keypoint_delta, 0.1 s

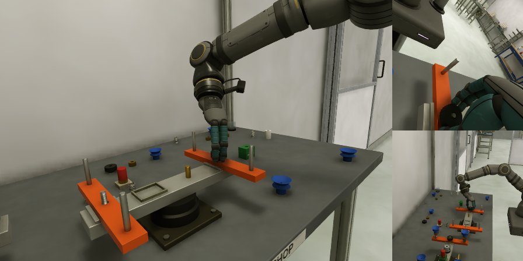R 37 153 434, 0 100 0, -2 0 -100, 34, tips 13 16 105, 18 63 105, 4 62 106. Base. Camera 247, -1 23 97, 100 6 0

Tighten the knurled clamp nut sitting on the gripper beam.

R500500500500500489500500511t500506500i500495500m500493500 B500500500
